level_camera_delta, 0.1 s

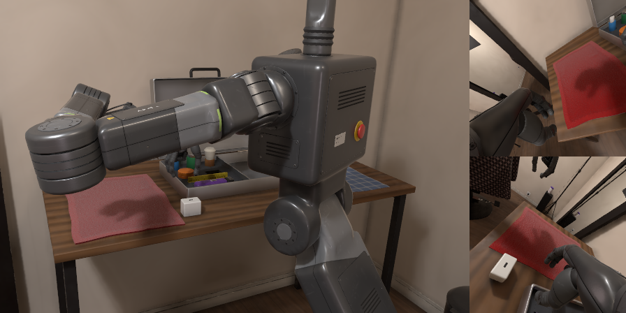R -140 453 1255, -1 100 0, -96 -1 -29, 56, tips 15 11 125, 24 83 126, 6 83 126, -10 40 66, -22 40 60. L -354 368 970, 0 100 0, 65 0 -76, 18, tips 15 -30 124, 23 -63 125, 6 -64 125, -10 -40 66, -21 -39 60. Base. Camera 560, 1 30 95, 100 -4 0

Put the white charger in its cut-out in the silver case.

R513504448500491500506t500496500i500503500m500503500r500500500l500500500 L500500500500500500501t500500500i500500500m500500500r500500500l500500500 B500500500
